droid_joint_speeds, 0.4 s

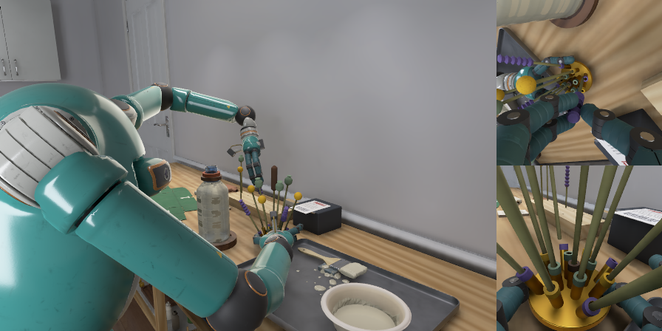R joints 59 17 -64 76 111 -10 15, 478 217 34, 26 94 -21, 96 -23 14, 88, tips 0 -56 150, 12 76 146, -12 24 146. L joints 84 96 -79 98 -47 64 74, 457 337 171, 5 -53 -85, 42 78 -46, 2, tips 0 10 145, 12 -9 146, -12 -11 146. Torso joints 454. Base. Camera 211 -711 447, 20 96 -21, 98 -21 -3

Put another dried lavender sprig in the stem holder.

[0.00, 0.00, 0.00, -0.01, 0.00, 0.00, -0.01, 0.42, 0.000, 0.000, 0.000, 0.000, 0.000, 0.000, 0.000, 0.000, 0.000, 0.02, -0.11, -0.01, -0.18, 0.04, 0.13, -0.05, 1.00, 0.000, 0.000, 0.000, 0.000, 0.000, 0.000, 0.000, 0.000, 0.000, 0.001, 0.000, 0.000, 0.000]
